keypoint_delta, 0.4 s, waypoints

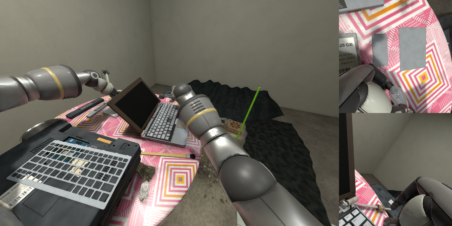R 19 320 542, -12 90 41, 4 -41 91, 7, tips 13 25 105, 13 53 106, 6 37 62, -8 34 55, -18 33 50. L -208 320 544, 93 28 23, 32 -93 -16, 7, tips 14 -25 104, 13 -51 105, 5 -38 52, -9 -36 47, -18 -35 43. Camera 386, 0 62 79, 100 0 0

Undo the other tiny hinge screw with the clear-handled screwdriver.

R500500501500498502500502494t500501500i500501500m500500499l500500500 L504498501497511501501498499t503476490i505524489m500500500r501501500l501501501
